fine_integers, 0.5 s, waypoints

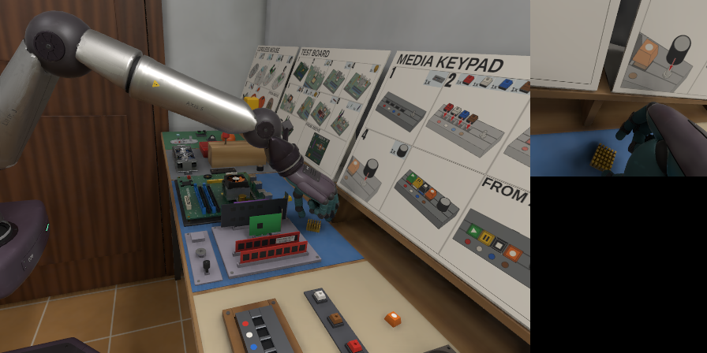R 736 -151 36, 14 15 -98, 82 -57 3, 27, tips 15 18 124, 15 76 125, 6 44 74, -10 40 66, -21 39 60. Base. Camera 404 -673 372, 34 86 -38, 94 -34 6
73636,-15092,3630,-27040,-14265,-3059,2692,1482,1789,12398,1524,7601,12532,614,4362,7446,-964,4011,6591,-2107,3889,5999,0,0,0

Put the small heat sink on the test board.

74030,-14553,1128,-27158,-14181,-3106,2734,1440,1804,12422,1517,7524,12552,612,4367,7474,-966,4013,6566,-2085,3891,6012,3,3,3
